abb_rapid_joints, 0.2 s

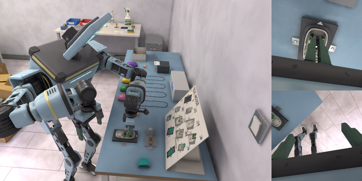R joints 135 51 -88 109 -74 101 -120, 463 -249 1052, 0 0 -100, 0 -100 0, 110. L joints 106 10 -81 83 77 -95 99, 521 2 870, 0 0 -100, 47 -88 0, 6. Torso joints 391. Base. Camera 970 -716 1699, -43 72 -54, 85 53 3
T_ROB_R: MoveAbsJ [135.3,51.4,-87.6,109.3,-74.4,101.2,-120.4], vmax, fine, tool0;
T_ROB_R: g_MoveTo 110.0;
T_ROB_L: MoveAbsJ [106.1,10.2,-81.1,82.7,77.4,-95.2,99.0], vmax, fine, tool0;
T_ROB_L: g_MoveTo 6.4;
Set_torso [391.1];
Set_base [0.0,0.0,0.0];

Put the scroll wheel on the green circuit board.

T_ROB_L: MoveAbsJ [106.0,10.2,-81.2,82.7,77.3,-95.1,99.1], vmax, fine, tool0;
T_ROB_L: g_MoveTo 15.3;
